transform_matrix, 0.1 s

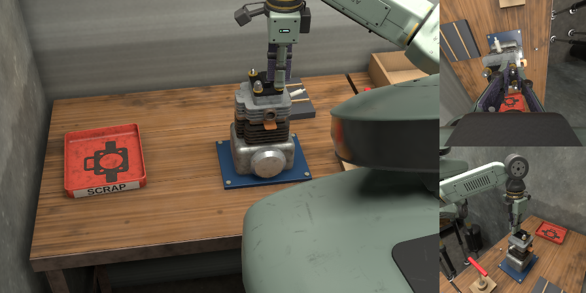R 687 -41 248, 0 0 -100, -96 28 0, 13. Base. Camera -133 288 846, 73 -19 -66, -26 -97 -2
matrix: -0.284 -0.959 -0.001 0.687 -0.959 0.284 0.001 -0.041 -0.001 0.002 -1.000 0.248; gripper: 0.013
base: 0.000 0.000 0.000

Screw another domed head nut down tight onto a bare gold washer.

matrix: -0.694 -0.720 -0.001 0.688 -0.720 0.694 0.002 -0.041 -0.001 0.002 -1.000 0.247; gripper: 0.007
